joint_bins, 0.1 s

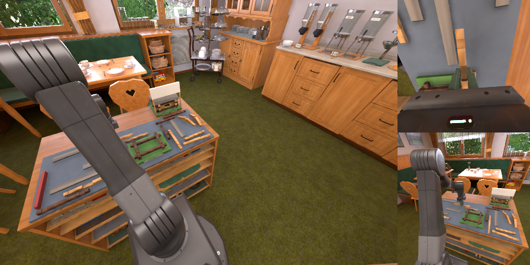R joints -14 40 82 0 58 -75, 580 66 845, 0 0 -100, 100 -1 0, 15. Torso joints 357. Base. Camera -99 -43 1402, 61 -38 -70, -53 -85 0

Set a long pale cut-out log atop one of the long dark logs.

136 124 132 128 128 120 21 128 128 128 128
